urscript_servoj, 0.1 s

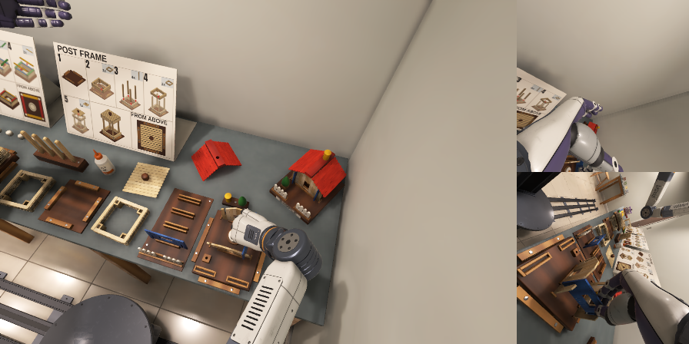R joints 31 59 -34 74 113 -71 -127, 553 -385 108, 50 18 -84, -29 96 3, 1, tips 15 39 125, 23 55 125, 7 55 126, -10 40 63, -21 39 57. L joints 51 25 -20 123 52 -71 119, 547 37 542, 18 -98 1, -93 -17 33, 96, tips 15 12 123, 21 -106 124, 4 -106 125, -13 -107 122, -28 -104 102. Torso joints 771. Base. Camera 328 -521 766, 49 26 -83, 51 -86 3
servoj([0.5383, 1.0261, -0.5887, 1.2836, 1.9733, -1.2452, -2.2175]) # right
rq_move(252) # right
set_thumb([0.015, 0.039, 0.125]) # right
set_index([0.023, 0.055, 0.125]) # right
set_middle([0.007, 0.055, 0.126]) # right
set_ring([-0.010, 0.040, 0.063]) # right
set_little([-0.021, 0.039, 0.057]) # right
servoj([0.8965, 0.4378, -0.3505, 2.1443, 0.9093, -1.2444, 2.0773]) # left
rq_move(0) # left
set_thumb([0.015, 0.012, 0.123]) # left
set_index([0.021, -0.106, 0.124]) # left
set_middle([0.004, -0.106, 0.125]) # left
set_ring([-0.013, -0.107, 0.122]) # left
set_little([-0.028, -0.104, 0.102]) # left
set_torso([0.771])
set_base([0.000, 0.000, 0.0000])

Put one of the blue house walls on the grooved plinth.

servoj([0.5143, 1.0321, -0.5768, 1.2908, 1.9840, -1.2264, -2.2352]) # right
rq_move(255) # right
set_thumb([0.014, 0.043, 0.124]) # right
set_index([0.024, 0.054, 0.125]) # right
set_middle([0.006, 0.053, 0.124]) # right
set_little([-0.021, 0.039, 0.058]) # right
set_base([0.000, 0.000, 0.0002])
